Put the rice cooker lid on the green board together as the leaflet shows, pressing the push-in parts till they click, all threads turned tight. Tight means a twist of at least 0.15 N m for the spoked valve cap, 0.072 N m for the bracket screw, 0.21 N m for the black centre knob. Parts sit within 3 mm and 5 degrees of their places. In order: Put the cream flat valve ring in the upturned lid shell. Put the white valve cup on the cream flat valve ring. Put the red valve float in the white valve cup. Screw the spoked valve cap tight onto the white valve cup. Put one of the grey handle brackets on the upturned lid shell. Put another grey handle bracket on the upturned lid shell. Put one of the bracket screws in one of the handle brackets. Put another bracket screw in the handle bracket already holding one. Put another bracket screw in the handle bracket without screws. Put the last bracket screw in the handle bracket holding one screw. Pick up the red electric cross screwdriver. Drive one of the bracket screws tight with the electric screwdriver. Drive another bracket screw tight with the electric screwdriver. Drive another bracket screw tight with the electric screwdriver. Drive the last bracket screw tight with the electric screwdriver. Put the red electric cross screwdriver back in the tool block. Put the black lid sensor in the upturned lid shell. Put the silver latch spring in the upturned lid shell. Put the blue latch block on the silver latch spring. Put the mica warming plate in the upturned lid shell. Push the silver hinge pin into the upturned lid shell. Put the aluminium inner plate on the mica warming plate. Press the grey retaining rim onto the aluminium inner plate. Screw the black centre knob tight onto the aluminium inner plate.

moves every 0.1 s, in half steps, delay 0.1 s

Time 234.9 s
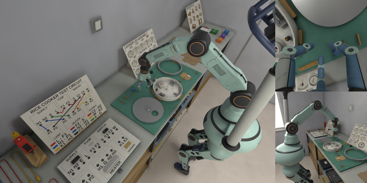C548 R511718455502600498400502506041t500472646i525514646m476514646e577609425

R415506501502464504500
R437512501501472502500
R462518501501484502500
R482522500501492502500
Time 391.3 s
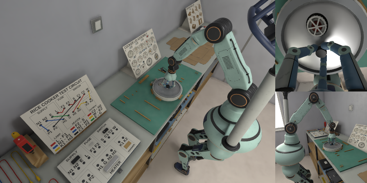C548 R566725466497600498598503521020t500482646i516499644m488516645e602590434

R504498498500488500500t502514493
R502498499500480500500t502514493
R502496499501478502500t502514493
R501496497501484502500t501507497i489503497m508489495
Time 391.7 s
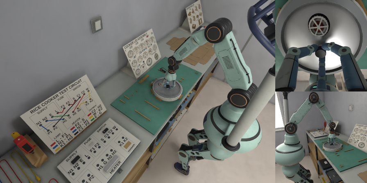C548 R566725466497600497594504534020t500482646i515503645m483512646e602590434

Rt500499500i501498500m503502500
R501498497500498500500t500498500i503499500m501503500
Rt500496500i504500500m499504500
Rt500493500i507506500m495503499
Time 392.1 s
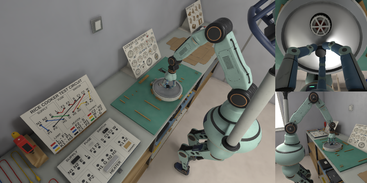C548 R566725466497600497593504536025t500480646i519502645m483515647e602589433

Rt500492500i508509500m494501499
Rt500495500i505510501m495499500
Ri501507501m497498501
Rt500500501m498498501
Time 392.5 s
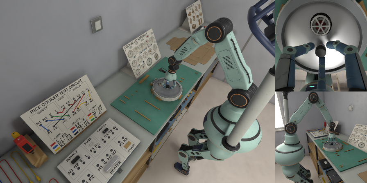C548 R566725466497600497593504536039t500473646i524512646m477514647e602589433

hold
Ri500501500
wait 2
R502490499
R502476499
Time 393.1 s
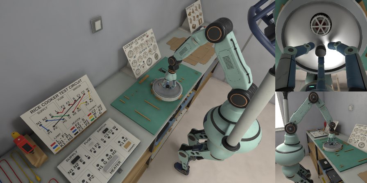C548 R566724466497600497593504536039t500473647i524513646m476514647e603589433

R500454500
R500434500
R500416500
R502408499
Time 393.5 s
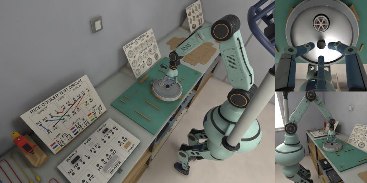C548 R566710466497600498593504536039t500473647i524513646m476514647e609582427

R502414499
R500426500
R500448500
R500468500
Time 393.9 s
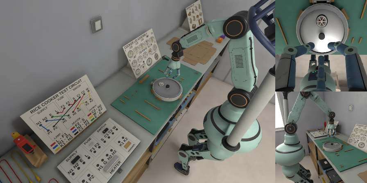C548 R567693465497600498593504536039t500473647i524513646m476514647e616575420

R498486501
hold
hold
hold
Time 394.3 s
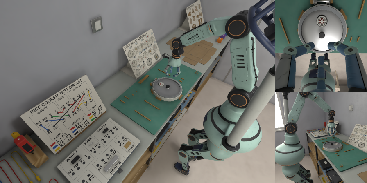C548 R566692466497600497593504536039t500473647i524513646m476514647e616575419

R502500499
hold
hold
hold
hold
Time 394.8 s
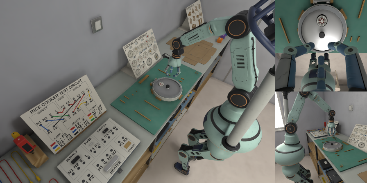C548 R567692465497600497593504536039t500473647i524513646m476514647e616575419

hold
hold
hold
hold
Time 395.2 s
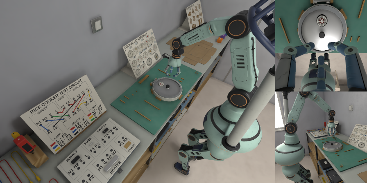C548 R567692465497600497593504536039t500473647i524513646m476514647e616575419

hold
hold
hold
hold
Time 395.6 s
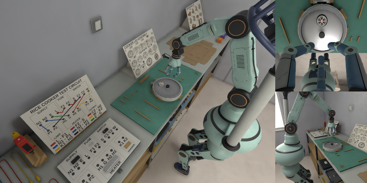C548 R567692465497600497593504536039t500473647i524513646m476514647e616575419

done
